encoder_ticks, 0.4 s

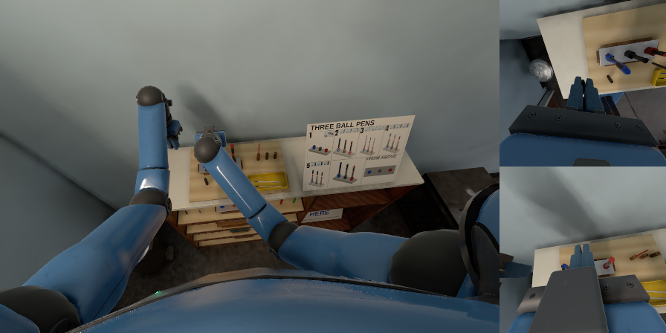R joints -36 21 92 -30 -70 35, 636 61 241, 79 -1 -61, -1 -100 0, 3. L joints 0 36 75 0 -111 160, 633 216 199, 0 0 -100, -34 -94 0, 8. Torso joints 808. Base. Camera 98 -9 859, 52 -7 -85, -13 -99 0
1636,2286,3099,1706,1250,2451,3,2049,2460,2905,2050,781,3870,8,808,0,0,2048

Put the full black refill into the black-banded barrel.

1635,2282,3092,1704,1259,2458,0,2049,2460,2904,2050,781,3870,0,808,0,0,2048
